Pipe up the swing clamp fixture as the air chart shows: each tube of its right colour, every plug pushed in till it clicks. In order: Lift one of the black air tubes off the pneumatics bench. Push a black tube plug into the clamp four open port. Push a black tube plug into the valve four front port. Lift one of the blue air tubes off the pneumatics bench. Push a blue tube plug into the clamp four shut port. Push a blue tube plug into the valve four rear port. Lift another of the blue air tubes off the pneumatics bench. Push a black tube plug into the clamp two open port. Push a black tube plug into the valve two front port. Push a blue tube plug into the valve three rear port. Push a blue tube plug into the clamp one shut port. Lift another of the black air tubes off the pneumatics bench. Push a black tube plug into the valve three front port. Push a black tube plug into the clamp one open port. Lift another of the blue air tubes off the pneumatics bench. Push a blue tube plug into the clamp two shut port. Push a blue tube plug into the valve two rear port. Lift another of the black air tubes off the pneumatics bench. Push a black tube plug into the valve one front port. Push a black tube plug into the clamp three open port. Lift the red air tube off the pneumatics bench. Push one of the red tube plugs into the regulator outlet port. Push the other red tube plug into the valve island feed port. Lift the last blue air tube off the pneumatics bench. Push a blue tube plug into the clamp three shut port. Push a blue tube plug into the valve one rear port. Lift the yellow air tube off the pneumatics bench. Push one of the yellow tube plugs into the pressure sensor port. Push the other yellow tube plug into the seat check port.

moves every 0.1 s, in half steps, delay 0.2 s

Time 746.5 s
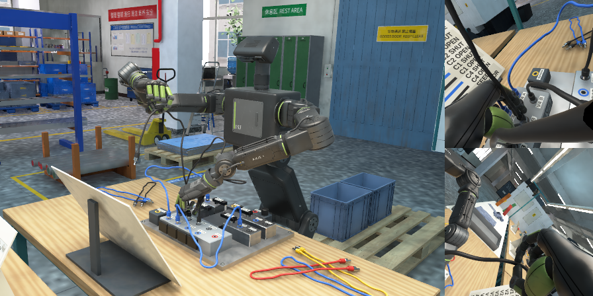C513 R454546563525582448567447448000t518535607i522552609m506545563r490543556l478542551e433550666 L476630573495597524600505501011t515465624i524441626m507436625r490460567l478461559e573556552

Lt500496500
Lt501494498i499506499m499504499r500500499
Lt501488495i498510498m499507497r500500497l501500497
Lt502482492i498513496m499510496
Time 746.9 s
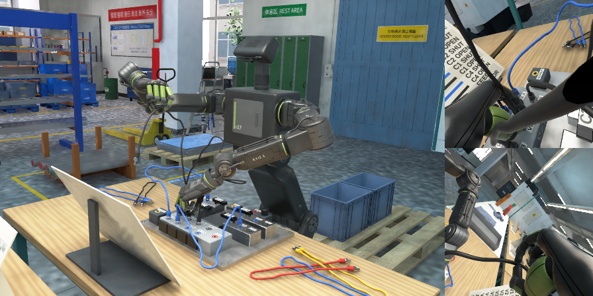C513 R454546563525582448567447448000t518535607i522552609m506545563r490543556l478542551e433550666 L476630573495597524600505501009t515462625i524440625m507436625r490460566l478461559e573556552

Lm500510496r500500497
L501500503t502483493i498510496r500500497l501499498
L501504503t502484494m500509497r500500497l501499498
L501506503r500500497l500499498
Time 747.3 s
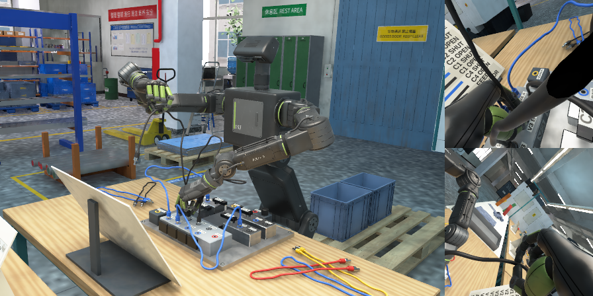C513 R454546563525582448567447448000t518535607i522552609m506545563r490543556l478542551e433550666 L476630573495597524600505501003t515460623i524447624m506438625r490460563l479461556e573556552

L501508503t502481492i498508497m500510496r500500497l500500498
L503512503t503479490i497510496m500512495l500500498
L503514503t503476489i497511496m500513495r500499497l500499498
L503516503i497511495
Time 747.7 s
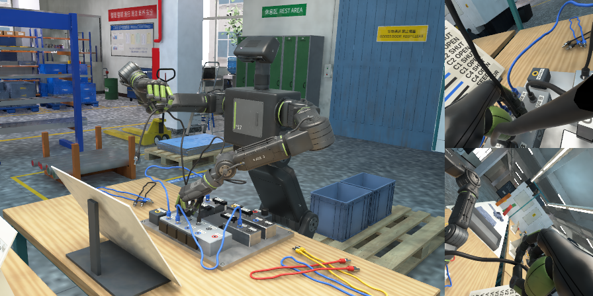C513 R454545564525582448567447448000t518535607i522552609m506545563r490543556l478542551e433550666 L476630573494597524600506501002t515460623i524447624m506438625r490460559l479460553e573557552

L504518501l500499499
L504522501r500499499l500499499e489502500
Le489502500
L506522502
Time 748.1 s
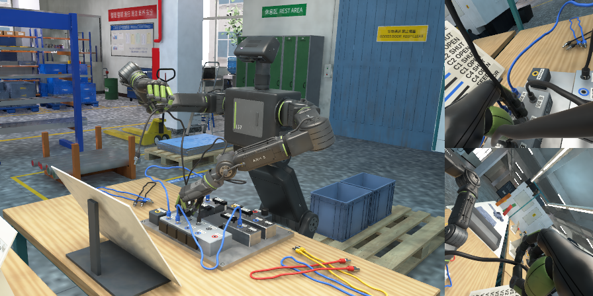C513 R454545564525582448567447448000t518535607i522552609m506545563r490543556l478542551e433551666 L476630573493597524600507501002t515459623i523447624m506438625r490459557l478459552e572556552

Lt503476489r499498499
hold
hold
hold
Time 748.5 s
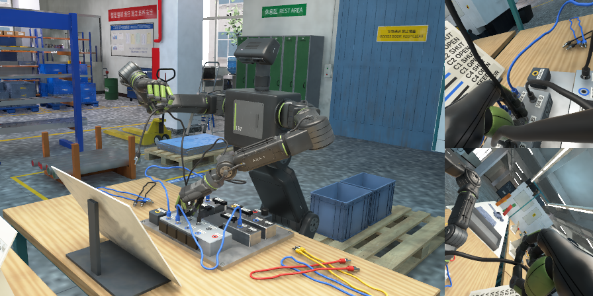C513 R454545564525582448567447448000t518535607i522552609m506545563r490543556l478542551e433551665 L476631573493597524600507501002t515459623i523448624m506438624r490458556l478458551e572556552

hold
L505520504
L507518505
hold
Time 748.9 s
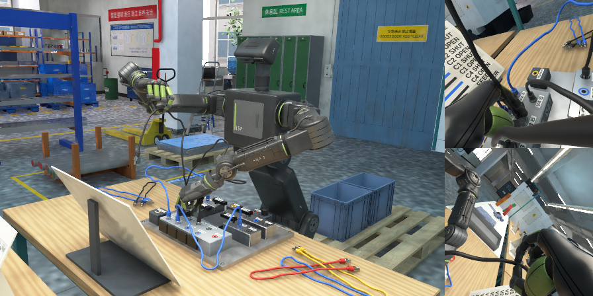C513 R454545564525582448567447448000t518535607i522552609m506545563r490543556l478542551e433551665 L476631574493597524600507501002t515459623i523448624m506438624r490457556l478458551e572556552

L506516507
hold
L506514507
hold
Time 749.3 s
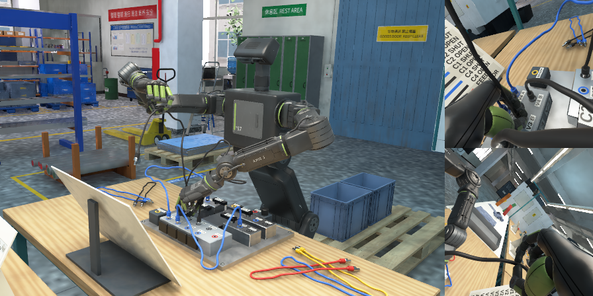C513 R454546563525582448567447448000t518535607i522552609m506545563r490543556l478542551e433551665 L476631573494597524600506501000t517458623i523450623m506437625r490457556l478458551e572556552

hold
hold
hold
hold
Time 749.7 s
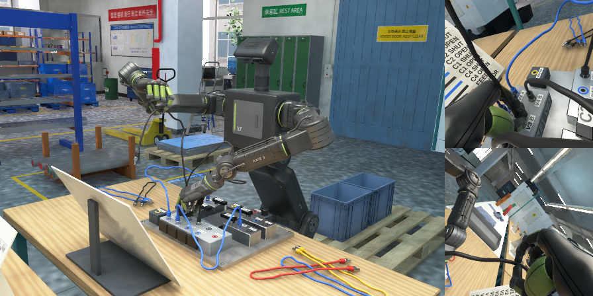C513 R454545563525582448567447448000t518535607i522552609m506545563r490543556l478542551e433551665 L476632574494597524600506501000t516458623i523450623m506436625r490457556l478458551e572556552

L505516504
L506518502
L506518502
L506518502
hold
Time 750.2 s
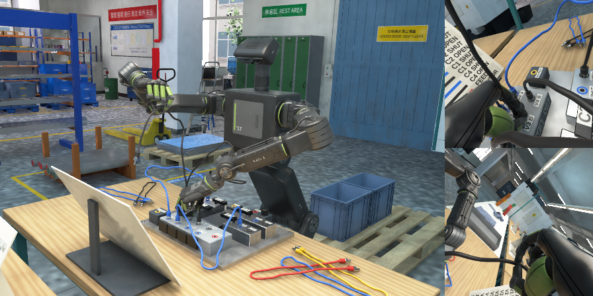C513 R454545564525582448567447448000t518535607i522552609m506545563r490543556l478542551e433551665 L476632574494597524600506501000t516458623i523450623m507436625r490457556l478458551e572557552

hold
hold
hold
L506508500
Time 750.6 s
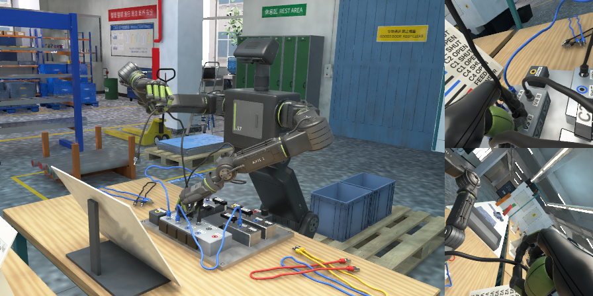C513 R454545564525582448567447448000t518535607i522552609m506545563r490543556l478542551e433551665 L476633574494597524600506501000t517458623i523450623m507436625r490457556l478458551e572557552

L506504500
L506500500
L506498500t502479490i498508497m499515494
Lt501486494i499503499m499511496r500501502l500501501
Lt499501499i501494501m499505498r500501504l501501502
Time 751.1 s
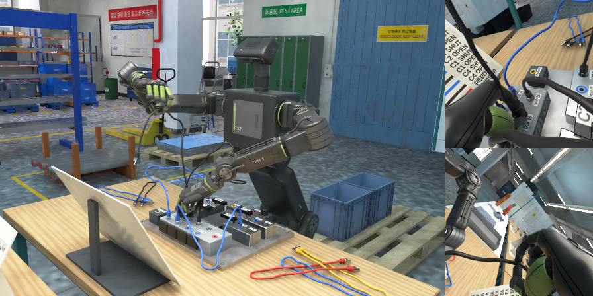C513 R454546563525582448567447448000t518535607i522552609m506545563r490543556l478542551e433551666 L476633574494597524600506501000t517458623i523449623m507436626r490457556l478458551e572557552

Lt499512501i501487501m499500499r501503507l501502507
Lt498514502r500502507
Lt498513502i501491501r500501505
L503498503498500499500t499509501i500497501m500501500l500501502
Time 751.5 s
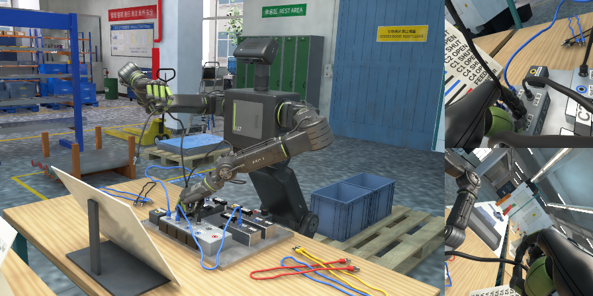C513 R454545563525582448567447448000t518535607i522552609m506545563r490543556l478542551e433551666 L477633574495597524600505501016t515467624i523438625m506434625r490460563l479460557e573557552

L500488504494500500500m500502500r500500502
L499478504489500502500l500500501
L498474506487498501500t500501500m501503499
L498474506487498501500t500499500
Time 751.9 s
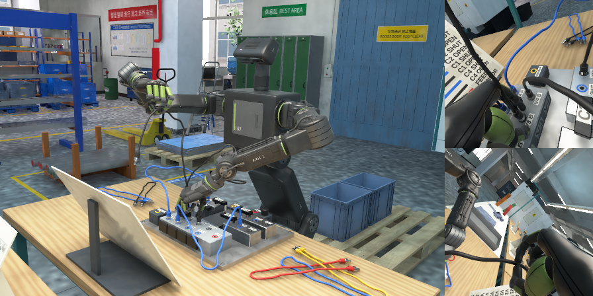C513 R454546563525582448567447448000t518535607i522552609m506545563r490543556l478542551e433551666 L477631574494598520600506501026t514475625i523435626m506434626r490460566l479461559e572554552

L498476506487500501500t500497500
L498476506487500501500t501496500e493480502
L497484503491498501500m499500500
L499494504m499499500
